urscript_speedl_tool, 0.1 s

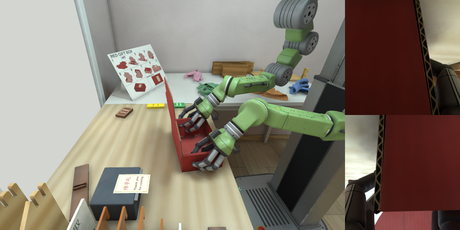R 44 429 635, -75 65 -13, 17 -1 -99, 27, tips 18 -21 146, 18 22 147, -18 21 147, -18 -21 146. L 81 449 428, -69 70 -19, 20 -7 -98, 4, tips 18 12 144, 18 -9 142, -18 -8 145, -18 12 144. Base. Camera 1258, 0 51 86, 100 1 0

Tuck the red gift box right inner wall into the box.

speedl(in_tool([0.000, 0.000, 0.000, 0.00, 0.00, 0.00]), a=5) # right
rq_move(210) # right
set_thumb([0.000, 0.000, 0.000]) # right
set_index([0.000, 0.000, 0.000]) # right
set_middle([0.000, 0.000, 0.000]) # right
set_ring([0.000, 0.000, 0.000]) # right
speedl(in_tool([0.000, 0.000, 0.000, 0.00, 0.00, 0.00]), a=5) # left
rq_move(255) # left
set_thumb([0.000, 0.000, 0.000]) # left
set_index([0.000, 0.000, 0.000]) # left
set_middle([0.000, 0.000, 0.000]) # left
set_ring([0.000, 0.000, 0.000]) # left
set_base([0.000, 0.000, 0.00])
